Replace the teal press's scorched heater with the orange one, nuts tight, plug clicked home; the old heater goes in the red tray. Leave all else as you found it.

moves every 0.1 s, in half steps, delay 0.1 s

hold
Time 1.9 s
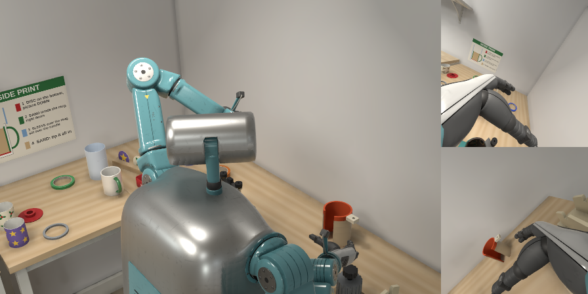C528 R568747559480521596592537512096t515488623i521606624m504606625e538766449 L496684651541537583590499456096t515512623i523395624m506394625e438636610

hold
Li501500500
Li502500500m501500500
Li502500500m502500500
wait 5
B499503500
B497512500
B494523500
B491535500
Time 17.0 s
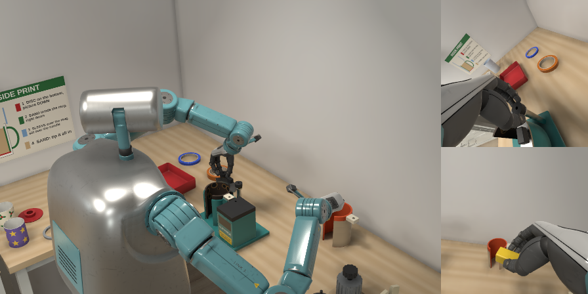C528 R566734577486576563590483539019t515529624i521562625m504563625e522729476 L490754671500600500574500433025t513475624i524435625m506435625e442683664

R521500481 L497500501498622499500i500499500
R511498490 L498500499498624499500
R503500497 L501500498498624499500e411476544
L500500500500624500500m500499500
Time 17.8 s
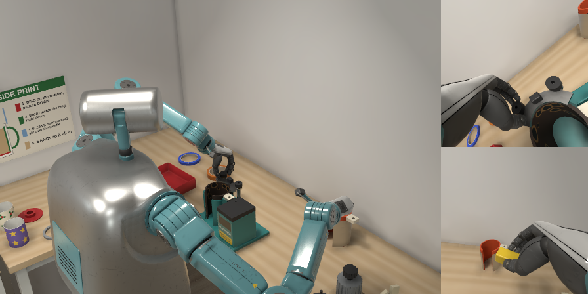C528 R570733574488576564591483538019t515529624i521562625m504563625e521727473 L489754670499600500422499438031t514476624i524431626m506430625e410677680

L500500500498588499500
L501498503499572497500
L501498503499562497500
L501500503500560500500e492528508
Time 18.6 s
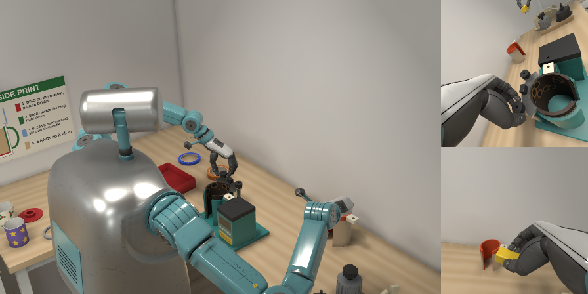C528 R570734574488576564591483538019t515529624i521562625m504563625e521727473 L490754671500600500402500520024t515473624i524434626m506435626e399681683

L500500500500488500500m500506500
Re500500500 L498502499500464500500t501494499i499504499m500502499e494496499
Re500500500 L496500498500444500500t501488497i499507498m500503497e490512502
R500500500 L498500499500436500500t501485496i499508498m500505497e494526504
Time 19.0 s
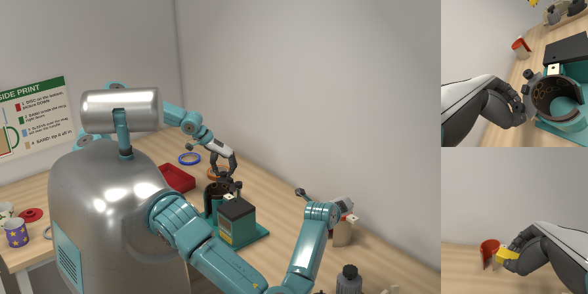C528 R570734574488576564591483538019t515529624i521562625m504563625e521727473 L490754671500600500400500504022t515472624i524435626m507436626e399681683

L500500500500428500500t502486496i499509498m499507497
L500500500502414501500t503485496i499509497m499508497
L502500501502402501500
L502500501500390500500i498509497
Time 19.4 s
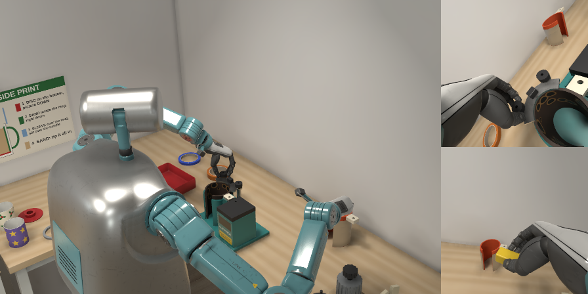C528 R570734574488576564591483538019t515529624i521562625m504563625e521727473 L489754670499600500413499451020t514471624i525436625m506436625e400685683

R500500500 L502498501501380498500e597498477
L502498501501374498500
L501500503502374501500e605508461
L501500503501374503500
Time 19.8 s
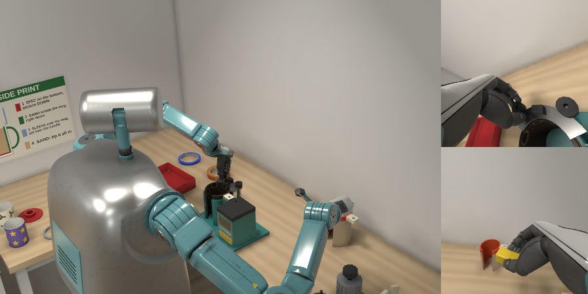C528 R570734574488576564591483538019t515529624i521562625m504563625e521727473 L489754670501600499480499402020t514472624i524437625m506437625e418686679

L500500500501374503500e592500449
L500500500499374502500e584478443
L500500500500382500500t502488497i499505499m500504498e570474445
L502498501500424500500t501496499i500502499m500501499
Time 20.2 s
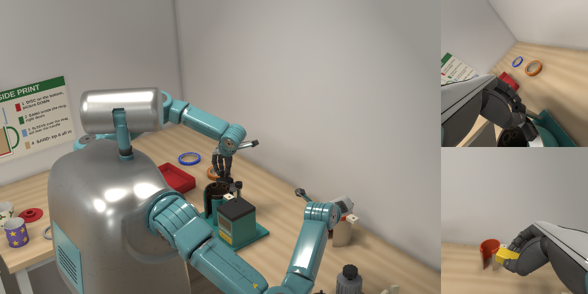C528 R570734574488576564591483538019t515529624i521562625m504563625e521727473 L489754670500600499563500422020t514472624i524437625m506437625e437686669

L501498503500470500500t500501500i500499500m500499500
Lt500502500
L500500500500506500500t501502500i500498500m500499500
L500500500500548500500t501502500i500497500m500498500
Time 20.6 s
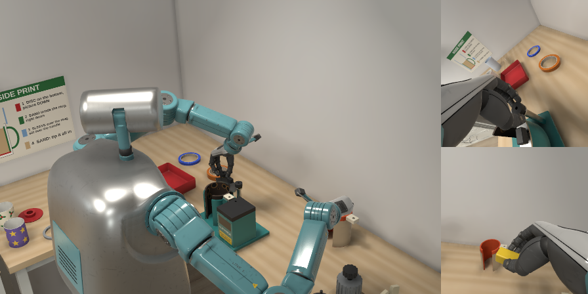C528 R570734574488576564591483538019t515529624i521562625m504563625e521727473 L489754671500600500579500439024t513475624i524436625m506436625e442684665

L502500501500596500500t501503500i500496500m500496500e457466527
L500500500500620500500
L498500499500624500500t501501500i500498500m500497500e425464541
L498500499498624499500
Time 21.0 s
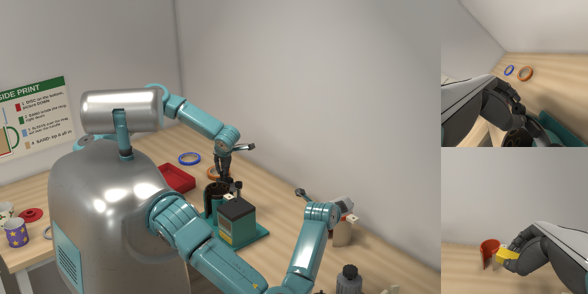C528 R570734574487576564591483538019t515529624i521562625m504563625e521727473 L490754671500600500524500403031t514477624i524432625m506432625e435679669

L498500499498624499500t501499500i500499500e403482542
L500500500498622499500
L501500498498618499500
L500502500500610500500e409524528
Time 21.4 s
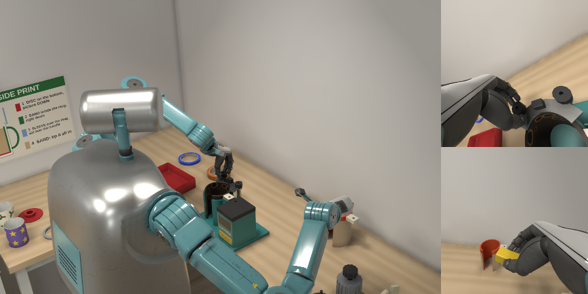C528 R570734574488576564591483538019t515529624i521562625m504563625e521727473 L490754670500600500440499420031t515477624i524431625m506431625e416676678

L499502502500602500500
L499500502498590499500
L501498503498576499500
L501500503498566499500
